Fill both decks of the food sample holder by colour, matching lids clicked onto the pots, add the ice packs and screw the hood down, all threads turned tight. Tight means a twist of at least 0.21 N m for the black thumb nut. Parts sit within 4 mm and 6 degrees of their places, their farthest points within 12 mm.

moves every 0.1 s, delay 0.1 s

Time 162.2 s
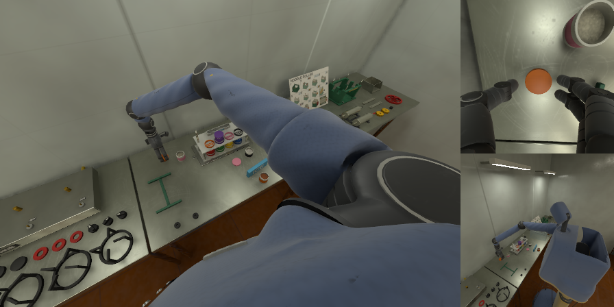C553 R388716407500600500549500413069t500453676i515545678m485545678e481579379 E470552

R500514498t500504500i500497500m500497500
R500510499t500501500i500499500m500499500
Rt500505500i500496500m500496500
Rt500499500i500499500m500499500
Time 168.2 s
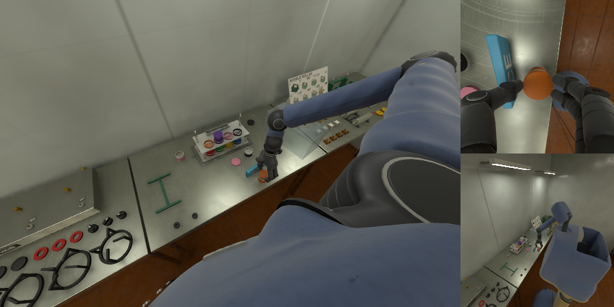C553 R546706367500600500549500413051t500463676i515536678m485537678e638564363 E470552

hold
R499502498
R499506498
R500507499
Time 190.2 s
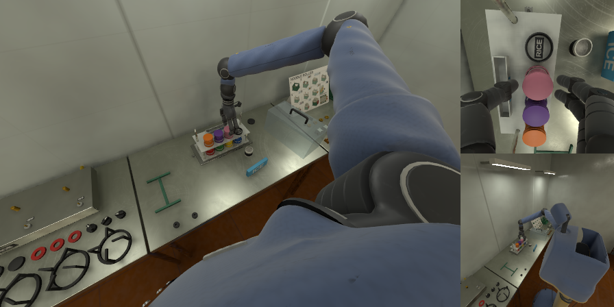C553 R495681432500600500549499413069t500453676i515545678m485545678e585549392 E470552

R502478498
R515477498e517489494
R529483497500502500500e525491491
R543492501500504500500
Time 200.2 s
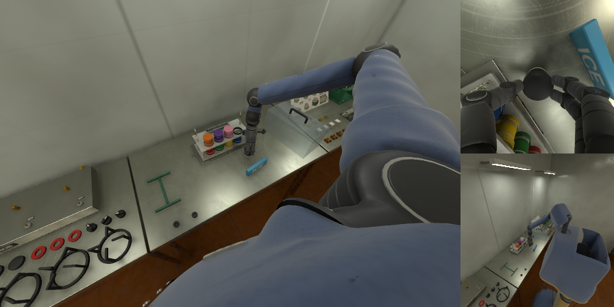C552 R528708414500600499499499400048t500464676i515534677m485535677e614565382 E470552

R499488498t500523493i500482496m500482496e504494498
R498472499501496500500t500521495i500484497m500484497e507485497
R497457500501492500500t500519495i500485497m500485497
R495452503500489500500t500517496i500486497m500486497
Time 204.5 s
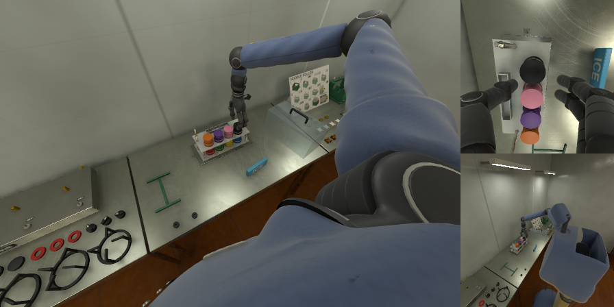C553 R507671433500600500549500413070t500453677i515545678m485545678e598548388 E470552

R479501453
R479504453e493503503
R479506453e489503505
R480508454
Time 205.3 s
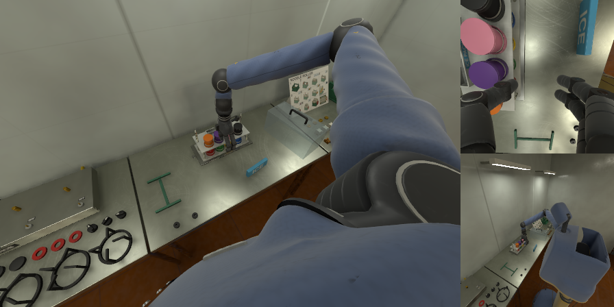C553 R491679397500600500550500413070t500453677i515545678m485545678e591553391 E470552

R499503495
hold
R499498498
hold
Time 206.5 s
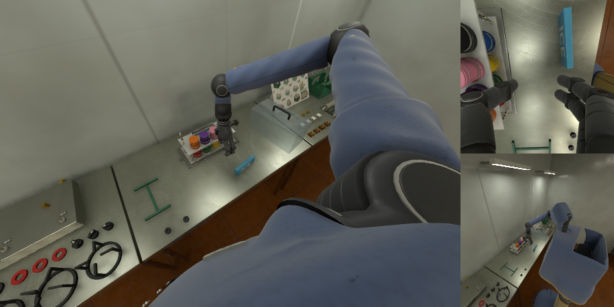C553 R491682394500600500549500413070t500453677i515545678m485545678e591555391 E470552

R497499499 B493498451
B495498465
B498499483
hold
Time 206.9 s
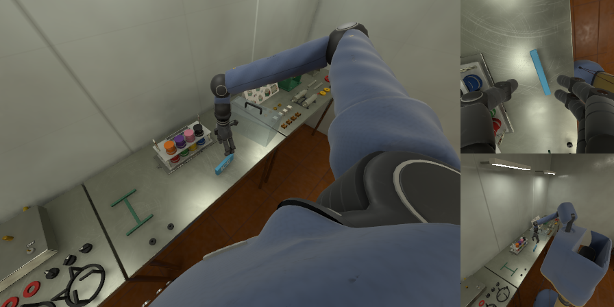C553 R489682394500600500550500413070t500453677i515545678m485545678e588555392 E470552

hold
hold
hold
E501500
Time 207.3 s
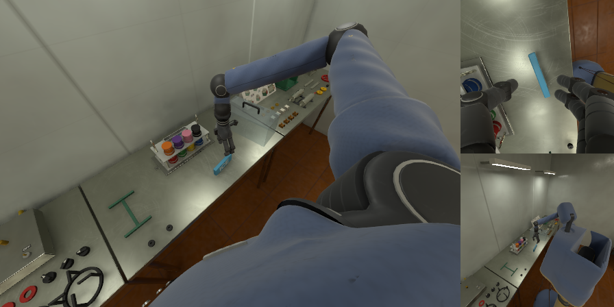C553 R490682394500600500550500413070t500453677i515545678m485545678e590555391 E470552

R500498498 E517501
E545503
E576505
E594507
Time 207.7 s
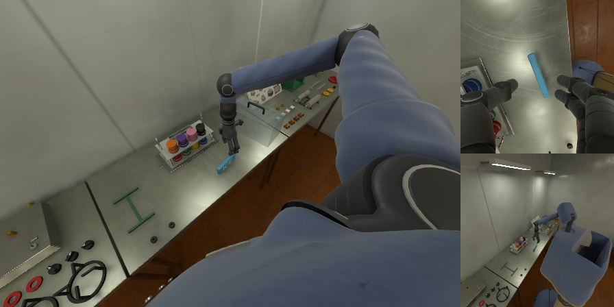C553 R500682395500600500544500410070t500453677i515545678m485545678e599555386 E473552

E591507
E566505
hold
hold
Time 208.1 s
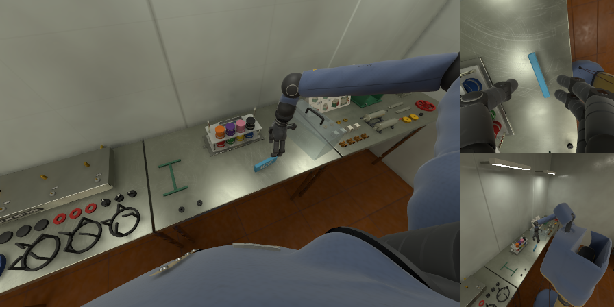C554 R562681383500600500508500400070t500453677i515545678m485545678e651555338 E495554

hold
hold
hold
hold
R497503498500498500500
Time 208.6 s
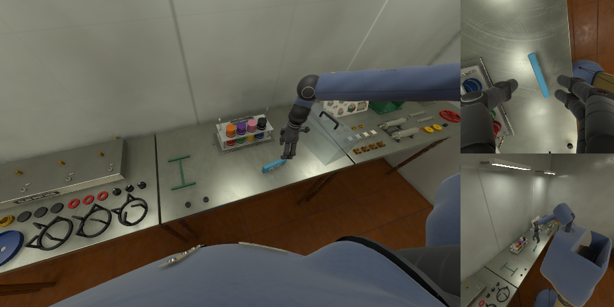C555 R570681380500600500503500400070t500453677i515545678m485545678e656554330 E498554

R496509497500495500500
R494519496500489500500
R492527495500482500500
R491532495501479500500
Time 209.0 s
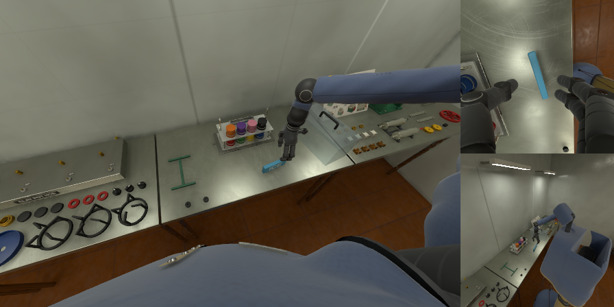C555 R569684379500600500509500400070t500453677i515545678m485545678e655557332 E498554

R491533495501479500500t500504500i500496500m500496500e491514508
R493526495500483500500t500512500i500488500m500488500e493512506
R496517497500490500500t500512500i500488500m500488500e496510503
R498507498501496500500t500507500i500494500m500494500
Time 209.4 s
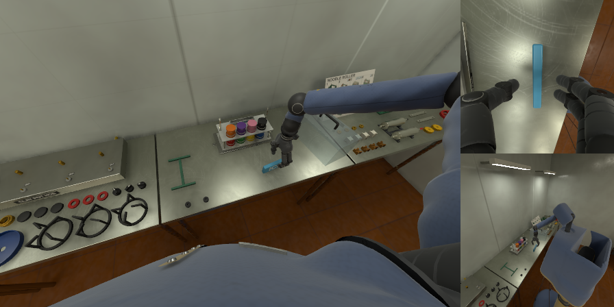C555 R565700377500600499540499409062t500457677i515541678m485541678e651563336 E498554

R499501498t500505499i500497500m500497500
Rt500504500i500497500m500496500
R499498499500500500500t500504499m500497499
Rt500509498i500493499m500493499
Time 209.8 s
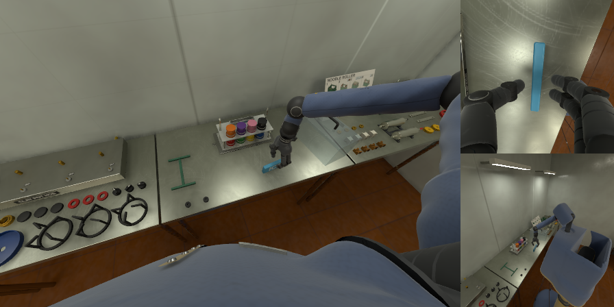C555 R565702377500600500544500410045t500466677i515534678m485533678e650564336 E498554

R498501499t500503500i500498500m500498500
R498509499t500499500
R499515499t500496501
R499518499500501500500m500501500
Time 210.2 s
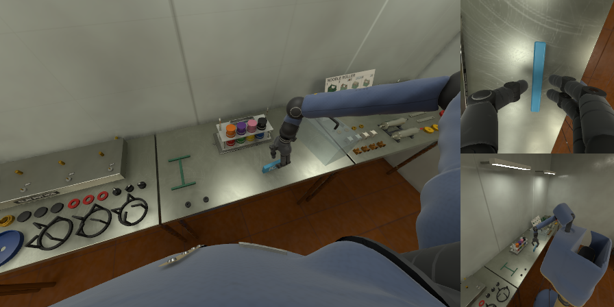C555 R565704377500600500544500410037t500471676i515530678m485529678e650565336 E498554

R499516499t500499500m500500501
R499512498t500504499i500497499m500497499
R499507498t500500501i500500501m500499500
R499503499t500505499i500496499m500496499
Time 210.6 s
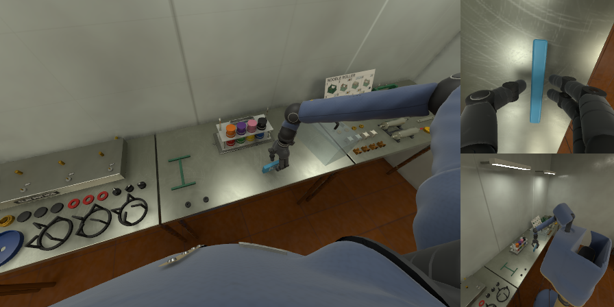C555 R565711377500600499543499410039t500468676i515530678m485530678e648570337 E498554

Rt500499500i500501500m500501500
Rt500505499i500496499m500496499
R499498499t500500501i500500501m500500501
Rt500504499i500497499m500497499
Rt500498501i500501501m500501501
hold
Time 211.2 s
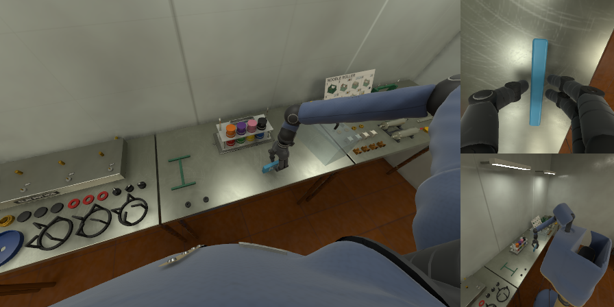C555 R565712377500600500543500410032t500473676i515527678m485526678e648570337 E498554

R500498499i500501501
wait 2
R499499499t500502500i500498500m500498500
R499500499t500505500i500494500m500494500
Rt500505500
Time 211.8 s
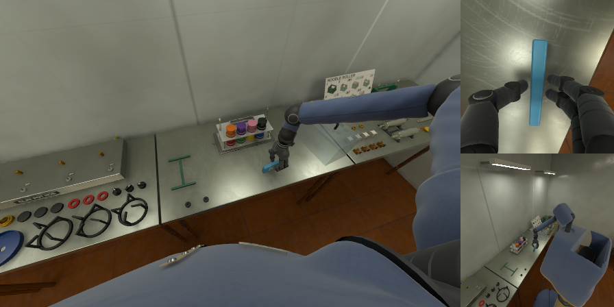C555 R565712377500600500543500410032t500472677i515527678m485526678e648570337 E498554

Rt500505500i500494500m500494500
Rt500505500i500494500m500494500
Rt500505500i500494500m500494500
Rt500501500i500494500m500498500
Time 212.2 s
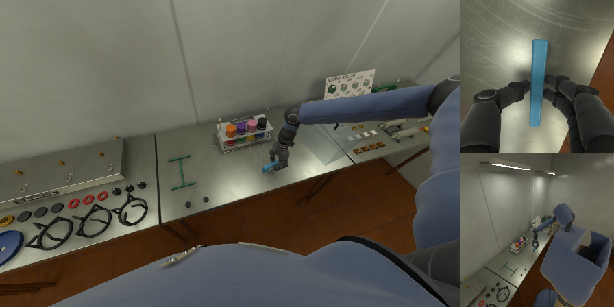C555 R565712377500600500543500410020t500478677i515520679m485520679e648571337 E498554

Rt500505498i500496498m500496498
Rt500513495i500491496m500490496
Rt500521491i500486494m500485494
Rt500522490i500484493m500484493
Rm500483493
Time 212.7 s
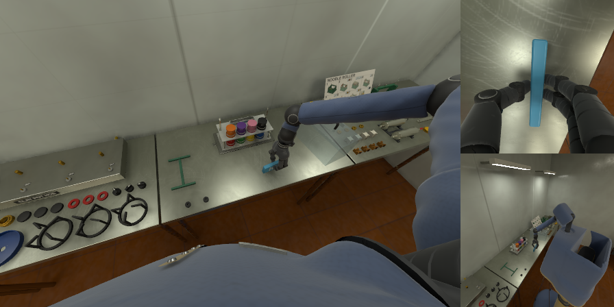C555 R565713377500600500543500410016t500480676i515518678m485518678e648571337 E498554

R499496499t500521491
R499486499
R498474500501501500500i500484494e506485497
R495460504501501501500e506479497
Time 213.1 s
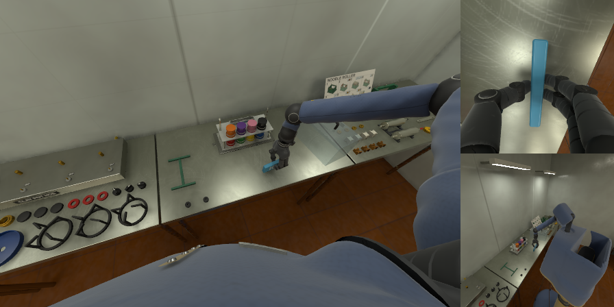C555 R565711377500600500543500410016t500480676i515518678m485518678e649570336 E498554

R492451509501501501500e505475498
R487449517502502501500
R483454523502502501500
R479460530501502501500
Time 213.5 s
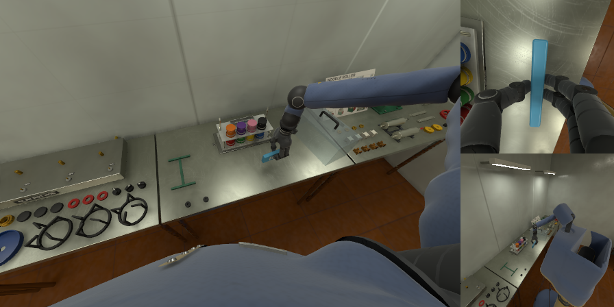C555 R561689383498600503540504409016t500480676i515518678m485518678e650559336 E498554

R476464534501502501500
R474468537502502502500e481485516
R474473537503502502500e480488516
R472476539504502502500e475492518
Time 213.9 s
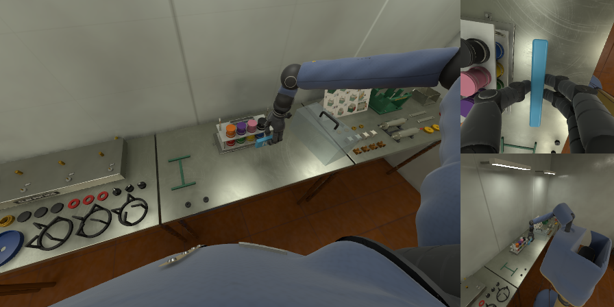C555 R551676398496600505538506408016t500480676i515518678m485518678e643553342 E498554

R472480539503502501500e473496519
R472482541503502501500e472496519
R471483543504502502500e472496518
R469486543504502502500e468499519
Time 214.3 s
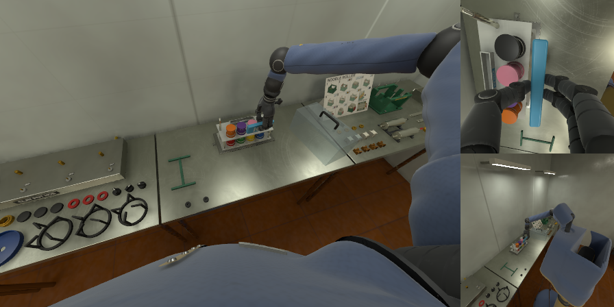C555 R539668416494599509535511407016t500480676i515518678m485518678e632549350 E498554

R470490542503502501500e466501519
R470495543503502501500e464504519
R471500542503502501500e464509518
R473511538503502501500e463514517
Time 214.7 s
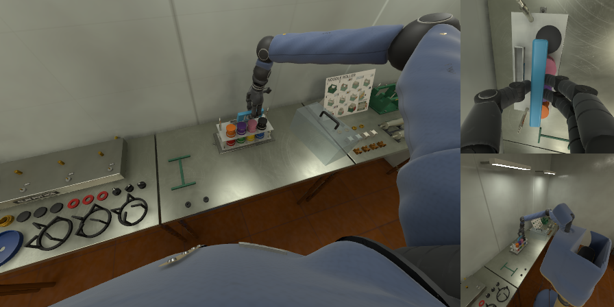C555 R526665435492599513532515406016t500480676i515518678m485518678e617548359 E498554

R476520533503502501500e466517515
R485524520503501501500
R494521508
R500512500
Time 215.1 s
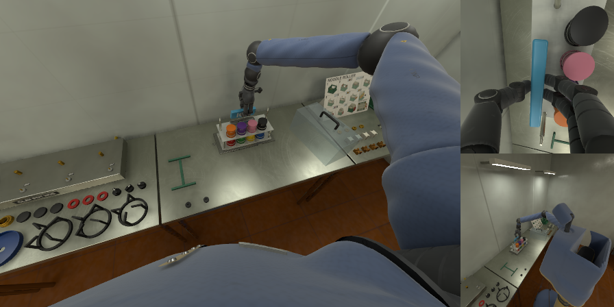C555 R518673447491598515529517406016t500480676i515518678m485518678e603554364 E498554

R499503498
hold
hold
hold
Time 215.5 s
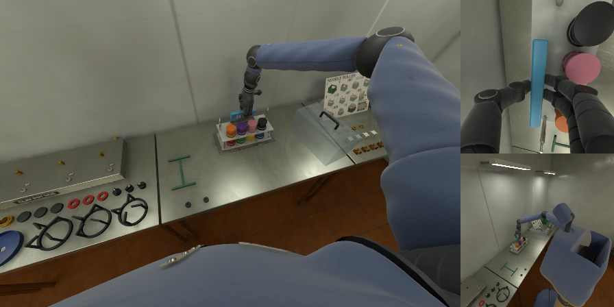C555 R518676448491598516529518406016t500480676i515518678m485518678e602556365 E498554

hold
hold
R500498498
hold
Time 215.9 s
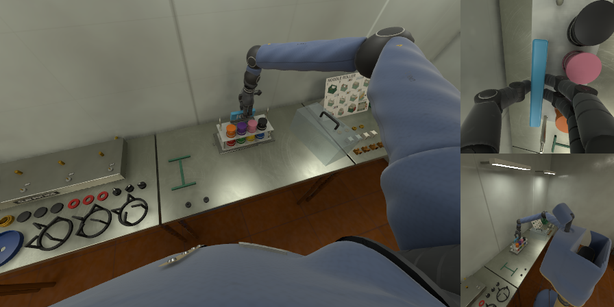C555 R518676448491598516529518406016t500480676i515518678m485518678e602556364 E498554

hold
R499498499
hold
R499500499
R499504499501501499500
R498507499
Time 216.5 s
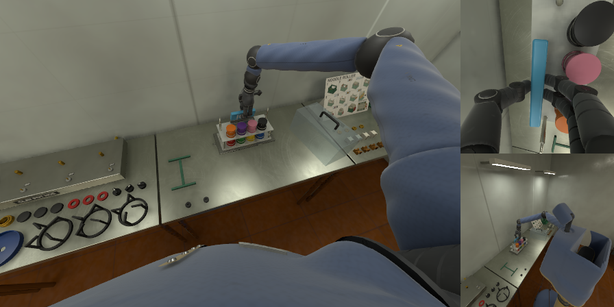C555 R518676448491598516529518406016t500480676i515518678m485518678e602556364 E498554

R498507499
R499505499
R501502498
R502500498
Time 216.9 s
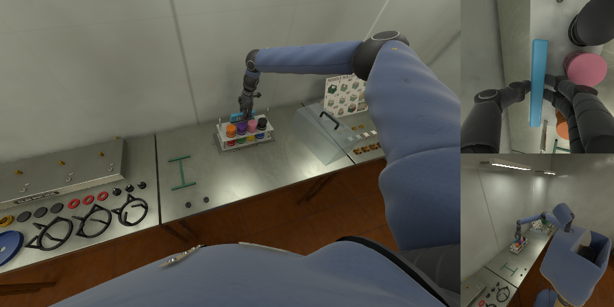C555 R518680448491598517529519406016t500480676i515518678m485518678e601558365 E498554

R504499497
R503500497499500499500
R501501499497500498500
R498503502495500497500
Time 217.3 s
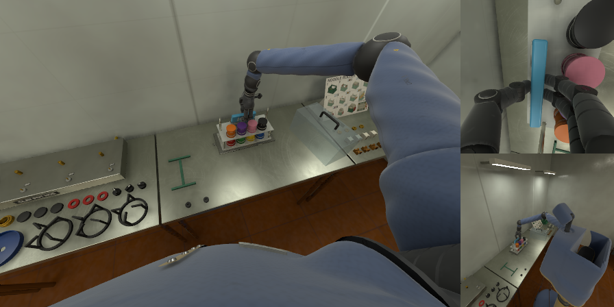C555 R519681448492598516529518406016t500480676i515518678m485518678e602559365 E498554

R496506504492500495500
R496507504491500495500
R495507504491500495500
R496504502493500496500
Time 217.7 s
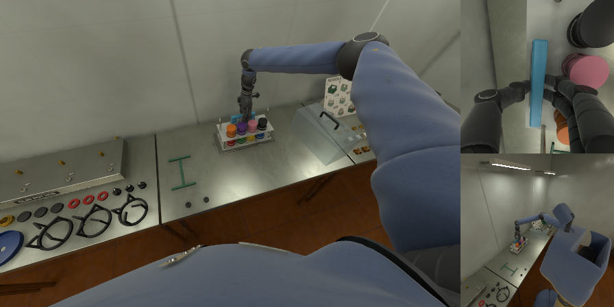C555 R519684449497600506530506405016t500480676i515518678m485518678e590560368 E498554

R497501500496500497500
R499500499
R499499498500500499500
hold
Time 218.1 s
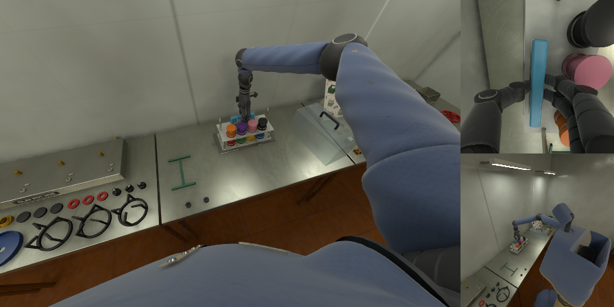C555 R518686450501600498530498405016t500480676i515518678m485518678e580561370 E498554

hold
hold
Rt500511496i500491497m500491497
R499498499t500500501i500499500m500499500
Rt500499500i500501500m500501500
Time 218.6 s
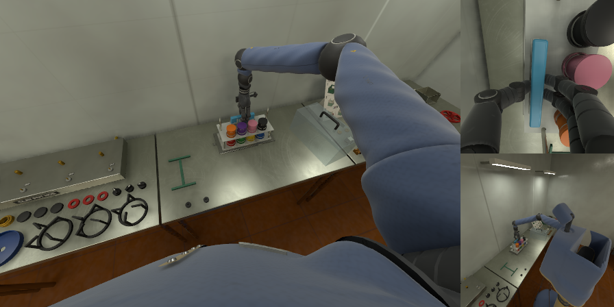C555 R518686450502600498530498405017t500479676i515518678m485518678e580561370 E498554

Rt500498500i500503500m500503500
Rt500497499i500504499m500504499
Rt500495499i500506499m500506499
Ri500505500m500505500
Rt500497500
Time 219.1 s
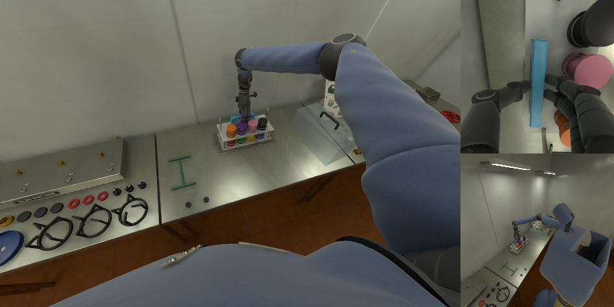C555 R518686450502600498530498405025t500475676i515523678m485523678e580561370 E498554

hold
hold
R499498498
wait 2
R499487499
R500475498t500495500i500505500m500505500
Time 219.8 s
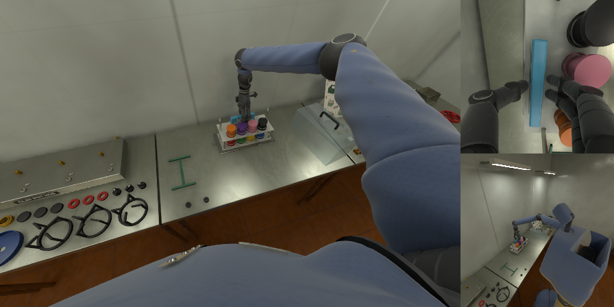C555 R518686450502600499530498405031t500472676i515526678m485526678e580561370 E498554

R506468498500502500500t500494500i500507500m500507500e505481501
R514469496500505500500e510473499
R528472494500508500500i500503500m500503500e521477495
R541476492500511500500e534486491
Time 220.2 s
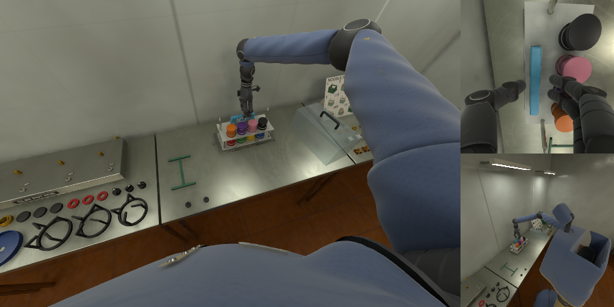C555 R521675449502600499527498404042t500467676i515532678m485532678e585552369 E498554

R548483490499513500500e539493489
R549483491499514501500
R549485491500515500500
R548489490500516500500e531488487
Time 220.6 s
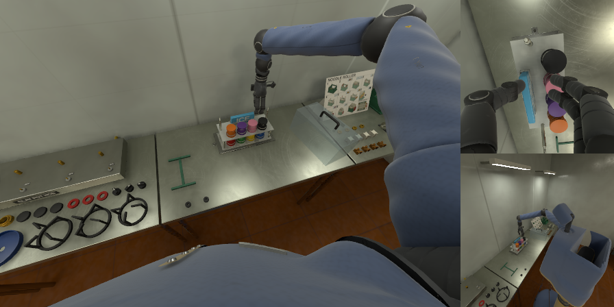C555 R541666446501600499508499400044t500467676i515532678m485532678e603545364 E498554

R547487491500517500500e530486486
R549487491500518500500e533494484
R551490489500518500500
R551490490500518500500
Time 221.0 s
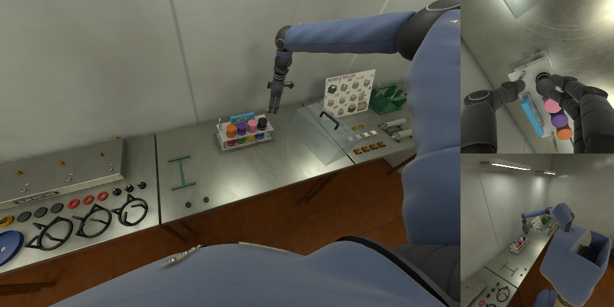C555 R562662443500600499483499402044t500467676i515532678m485532678e619541357 E498554

R549490491500518500500
R549491491499519499500
R549491490499519499500e523498484
R548491490500518500500e522490483
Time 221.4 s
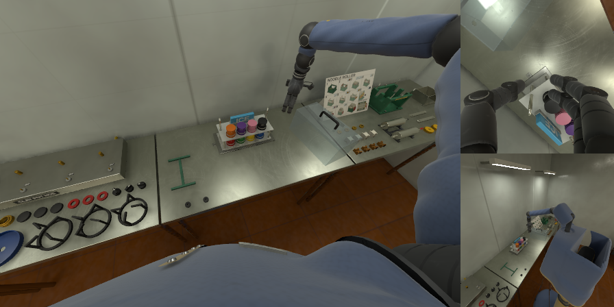C555 R584658439500600499456499410044t500467676i515532678m485532678e634541348 E498554

R549492490501517500500e522490482
R550492490500517499500
R551494490500517499500
R550494491500517499500
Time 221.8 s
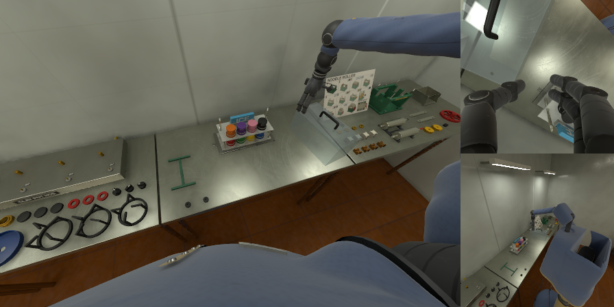C555 R606655436499600499434499425044t500467676i515532678m485532678e645537339 E498554

R550496490500515500500
R549497490500514500500e516504485
R549500490500513499500
R545503491500511499500
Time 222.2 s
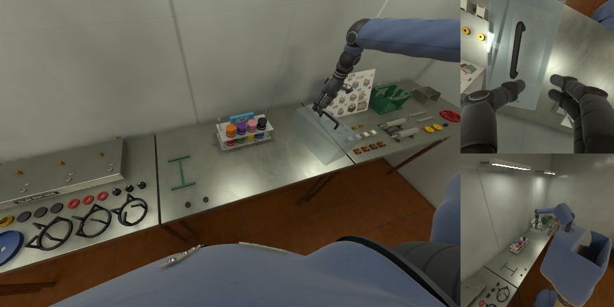C555 R629654432499600499418499443044t500467676i515532678m485532678e655538330 E498554

R532509492500508499500
R518511495501506499500
R507506498
hold
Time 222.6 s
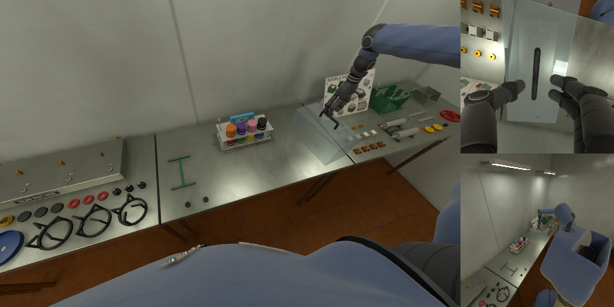C555 R643658430499600500411499455044t500467676i515532678m485532678e659541326 E498554

hold
hold
hold
hold
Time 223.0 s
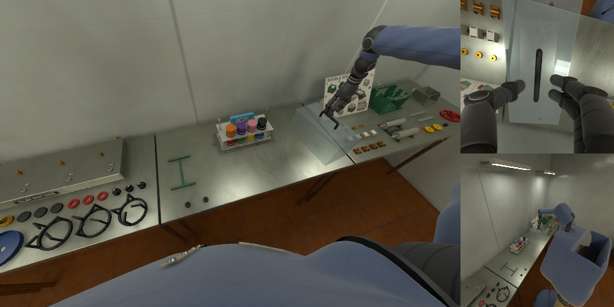C555 R644658430500600500411500455044t500467676i515532678m485532678e660541325 E498554

R499506498t500501500i500498500m500498500
R500513498t500505499i500495499m500496499
R500516498t500501500i500498500m500499500
R500513498t500507499i500494499m500494499
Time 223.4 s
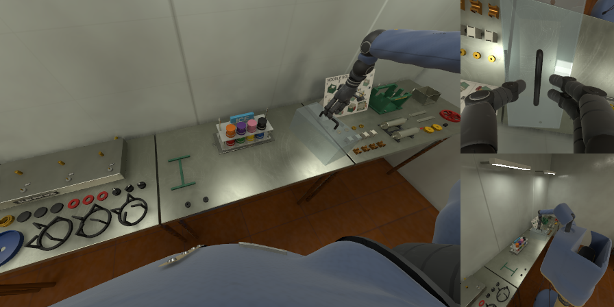C555 R644663430500600500411500455039t500469676i515530678m485530678e660543326 E498554

R499509498t500501501i500498501m500498501
R499507498500501500500t500503501i500497501m500496501
Rt500505499i500495499m500496499
R499499498t500502500i500498500m500498500
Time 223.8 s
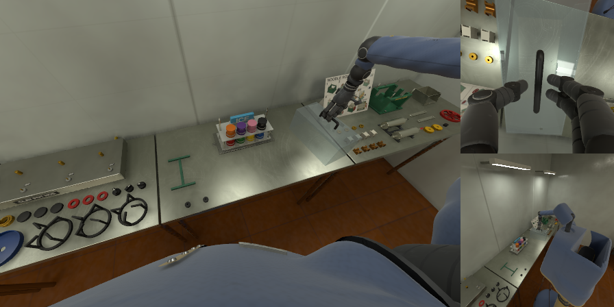C555 R645668430500600500410500456033t500472676i515527679m485527678e659546326 E498554

hold
hold
Rt500503500i500496500m500496500
R499499499t500504500i500495500m500495500
Rt500504500i500494500m500495500
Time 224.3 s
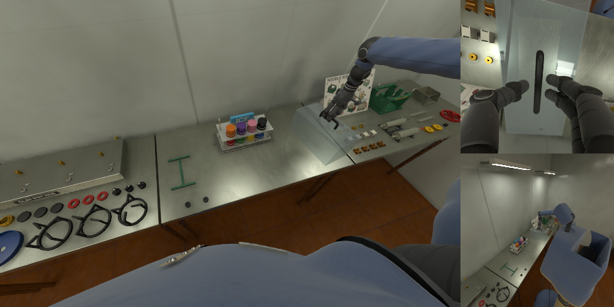C555 R645668430500600500410500456029t500474676i515525678m485526678e659546326 E498554

Rt500504501i500495500m500495500
Rt500504501i500494500m500495500
Rt500505500i500494500m500495500
Rt500506500i500499500m500495500
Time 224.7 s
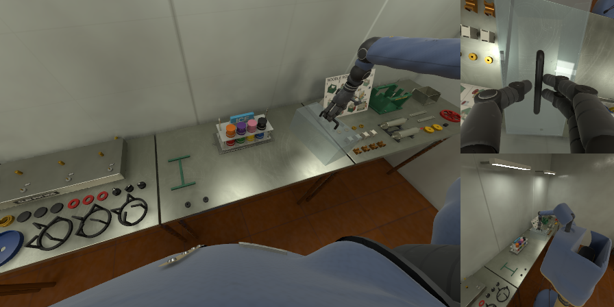C555 R645668430500600500410500456017t500479677i515518678m485519678e659546326 E498554

Rt500506500m500500499
Rt500502500m500501499
Rt500510495i500488496m500489496
Rt500521489i500478491m500479492
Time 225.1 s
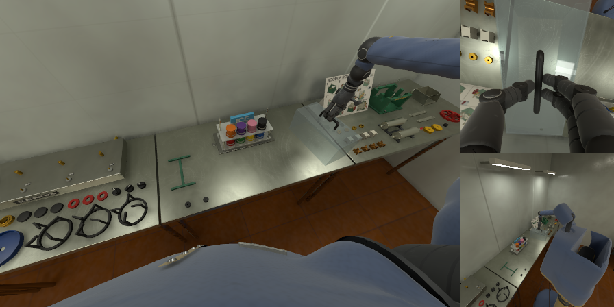C555 R645668430500600500410500456012t500484677i515518679m485519678e659546326 E498554

Rt500528483i500472487m500473488
Rt500528484i500474488m500475489
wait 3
R498496498
hold
